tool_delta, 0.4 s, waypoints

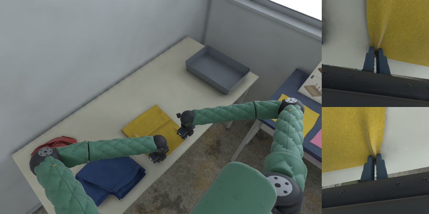R 142 1203 647, -1 100 0, 72 1 69, 6. L -17 1203 498, 0 100 0, 73 0 69, 6. Base. Camera 1219, 0 81 59, 100 1 0

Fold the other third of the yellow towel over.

R500498501500500500501 L500502501500500500501 B500500500
